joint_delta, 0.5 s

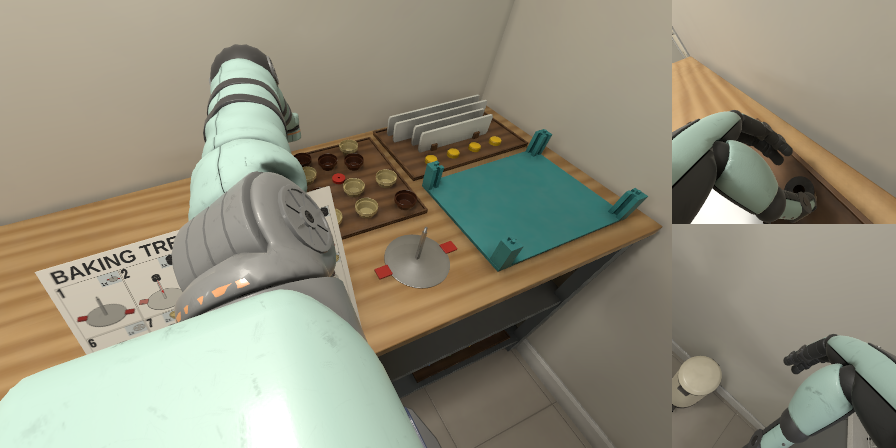R joints 5 90 26 92 -122 99 153, 401 -541 384, 0 0 -100, 100 0 0, 81, tips 13 -10 103, 18 89 104, 3 90 105. L joints 39 94 -112 58 -105 51 -28, 99 846 62, 14 47 -87, 96 -29 0, 41, tips 13 -13 104, 18 -66 105, 4 -66 105. Torso joints 363. Base. Head 67 48. Camera 35 73 612, 24 61 -75, 92 -39 -2

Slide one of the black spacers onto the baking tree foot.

R500500501500500500500500 L448432511427544471503490t500495500i500505500m500505500
